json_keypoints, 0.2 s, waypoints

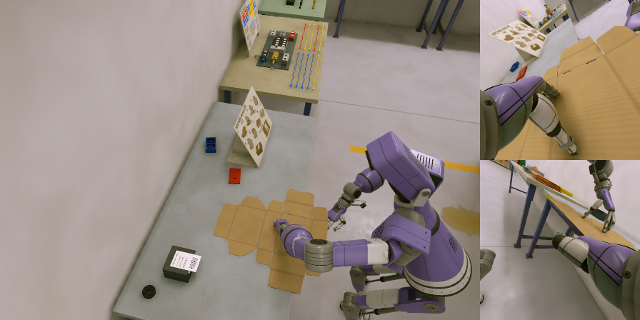R 309 -101 716, -5 20 -98, 49 86 16, 43, tips 55 91 68, 27 143 97, 5 154 100, -18 146 97. L 513 104 795, 2 -2 -100, -53 84 -3, 96, tips 15 13 123, 21 -104 125, 4 -107 125, -12 -107 122. Base. Camera 327 1020 2202, 30 -64 -71, -90 -44 2
{"right": {"points": [314.5, -125.3, 833.8, 293.6, -128.1, 711.6, 324.3, -73.8, 721.4], "thumb": [55.1, 90.6, 68.3], "index": [26.9, 143.3, 96.7], "middle": [4.9, 154.2, 99.8], "ring": [-17.6, 145.7, 96.9]}, "left": {"points": [510.2, 106.3, 914.5, 482.0, 152.8, 792.9, 544.1, 54.9, 796.3], "thumb": [15.2, 13.2, 122.7], "index": [20.9, -104.4, 124.6], "middle": [4.4, -106.7, 124.7], "ring": [-12.5, -106.9, 121.6]}, "base": [0.0, 0.0, 0.000]}

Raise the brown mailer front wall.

{"right": {"points": [312.6, -122.6, 838.9, 292.5, -124.2, 716.9, 321.6, -72.7, 726.1], "thumb": [57.1, 91.6, 68.3], "index": [27.0, 143.9, 96.2], "middle": [3.1, 149.4, 106.3], "ring": [-17.6, 146.8, 95.9]}, "left": {"points": [509.5, 108.6, 903.2, 479.6, 156.1, 782.3, 541.7, 58.1, 784.2], "thumb": [15.3, 10.4, 123.6], "index": [20.9, -105.9, 123.8], "middle": [2.4, -106.7, 125.8]}, "base": [-0.1, 0.0, 0.000]}
